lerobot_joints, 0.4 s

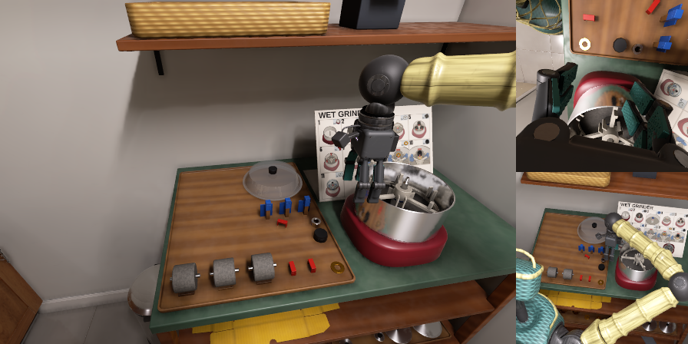R joints 132 43 62 114 -61 -83 -35, 630 -156 212, -4 -2 -100, 99 10 -4, 76. Torso joints 559. Base. Head 8 34. Camera 138 12 566, 82 11 -56, 14 -99 0
{"j1.pos": 131.7, "j2.pos": 43.0, "j3.pos": 61.8, "j4.pos": 114.0, "j5.pos": -60.6, "j6.pos": -83.4, "j7.pos": -35.0, "grip.pos": 68, "t1.pos": 558.9, "forward.pos": 0.0, "left.pos": 0.0, "turn_left.pos": 0.0, "pan.pos": 7.9, "tilt.pos": 34.2}

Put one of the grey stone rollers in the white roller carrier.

{"j1.pos": 129.1, "j2.pos": 34.1, "j3.pos": 64.9, "j4.pos": 117.9, "j5.pos": -56.6, "j6.pos": -78.9, "j7.pos": -30.0, "grip.pos": 68, "t1.pos": 558.3, "forward.pos": -0.1, "left.pos": 0.0, "turn_left.pos": 0.0, "pan.pos": 7.8, "tilt.pos": 34.2}
